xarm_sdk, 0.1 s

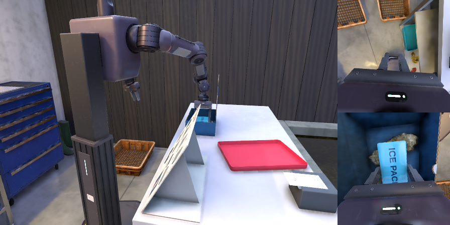R 518 -301 852, -26 -9 -96, -31 95 -1, 74. L 460 188 944, 26 -17 -95, 0 -98 17, 26. Base. Camera -732 -801 1342, 81 49 -31, 51 -86 -2
right.set_servo_cartesian([517.7, -301.2, 851.6, -179.7, -15.9, -162.1])
right.set_gripper_position(575)
left.set_servo_cartesian([459.5, 188.0, 943.6, 169.6, -14.6, 2.9])
left.set_gripper_position(203)
base.move(0.0, 0.0, 0.0)

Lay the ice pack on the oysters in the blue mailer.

right.set_servo_cartesian([517.4, -301.4, 850.7, -179.6, -15.9, -162.1])
right.set_gripper_position(660)
left.set_servo_cartesian([459.4, 188.1, 943.7, 169.6, -14.6, 2.8])
base.move(0.1, 0.2, 0.0)
